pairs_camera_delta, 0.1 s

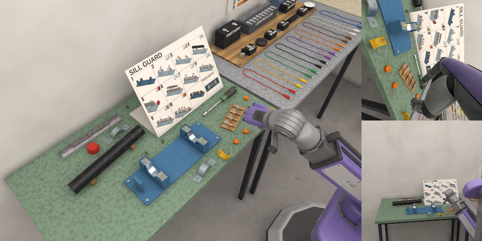R 271 8 1037, 32 14 94, -86 -38 35, 15, tips 15 24 122, 15 71 123, 6 37 87, -8 31 78, -18 32 70. Base. Camera 929, -2 -66 -75

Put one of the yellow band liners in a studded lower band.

position x=-14 y=+8 z=+0 rotation rx=-1.2 ry=-7.3 rz=-8.2 grip=-1 thumb thumb_x=+0 thumb_y=+0 thumb_z=+0 index index_x=+0 index_y=+0 index_z=+0 middle middle_x=+0 middle_y=+0 middle_z=+0 ring ring_x=+0 ring_y=+0 ring_z=+0 little little_x=+0 little_y=+1 little_z=+0 | base forward=+0 left=+0 turn_left=+0.0
